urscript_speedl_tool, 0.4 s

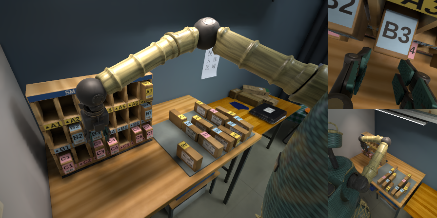R -246 438 493, -15 97 21, 82 0 58, 48. Base. Camera 649, 2 51 86, 100 -4 0

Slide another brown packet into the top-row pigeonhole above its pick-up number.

speedl(in_tool([-0.099, 0.073, -0.015, 0.00, 0.01, 0.00]), a=5)
rq_move(120)
set_base([0.000, 0.000, 0.000])
